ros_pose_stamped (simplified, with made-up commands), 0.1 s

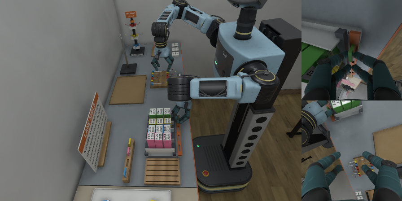R 383 -163 1072, 0 0 -100, 93 -37 -1, 49, tips 19 -33 131, 19 32 131, -19 32 131, -19 -33 131. L 329 55 852, 36 44 -82, -93 11 -35, 8, tips 18 11 129, 19 -13 131, -19 -8 130, -19 8 130. Base. Camera 423 694 1656, 5 -72 -70, -99 4 -12
right_pose: {position: {x: 0.3825, y: -0.1628, z: 1.0721}, orientation: {x: -0.827, y: -0.563, z: 0.001, w: 0.002}}
right_gripper: {position: 0.0492}
right_thumb: {thumb_x: 0.0186, thumb_y: -0.0332, thumb_z: 0.1307}
right_index: {index_x: 0.0186, index_y: 0.0322, index_z: 0.1305}
right_middle: {middle_x: -0.0186, middle_y: 0.0323, middle_z: 0.1306}
right_ring: {ring_x: -0.0186, ring_y: -0.0328, ring_z: 0.1310}
left_pose: {position: {x: 0.3285, y: 0.0547, z: 0.8521}, orientation: {x: -0.667, y: 0.684, z: 0.033, w: 0.295}}
left_gripper: {position: 0.0079}
left_thumb: {thumb_x: 0.0177, thumb_y: 0.0111, thumb_z: 0.1287}
left_index: {index_x: 0.0186, index_y: -0.0130, index_z: 0.1308}
left_middle: {middle_x: -0.0186, middle_y: -0.0079, middle_z: 0.1304}
left_ring: {ring_x: -0.0186, ring_y: 0.0080, ring_z: 0.1301}
base: {forward: 0.0000, left: 0.0000, turn_left: 0.000}

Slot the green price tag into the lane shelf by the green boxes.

right_pose: {position: {x: 0.3823, y: -0.1625, z: 1.0721}, orientation: {x: -0.826, y: -0.563, z: 0.001, w: 0.002}}
right_gripper: {position: 0.0497}
right_thumb: {thumb_x: 0.0186, thumb_y: -0.0334, thumb_z: 0.1307}
right_index: {index_x: 0.0186, index_y: 0.0326, index_z: 0.1305}
right_middle: {middle_x: -0.0186, middle_y: 0.0327, middle_z: 0.1307}
right_ring: {ring_x: -0.0186, ring_y: -0.0334, ring_z: 0.1310}
left_pose: {position: {x: 0.3241, y: 0.0559, z: 0.8777}, orientation: {x: -0.667, y: 0.683, z: 0.034, w: 0.296}}
left_gripper: {position: 0.0077}
left_thumb: {thumb_x: 0.0177, thumb_y: 0.0109, thumb_z: 0.1285}
left_index: {index_x: 0.0186, index_y: -0.0131, index_z: 0.1307}
left_middle: {middle_x: -0.0186, middle_y: -0.0081, middle_z: 0.1303}
left_ring: {ring_x: -0.0186, ring_y: 0.0082, ring_z: 0.1300}
base: {forward: 0.0001, left: 0.0001, turn_left: 0.000}
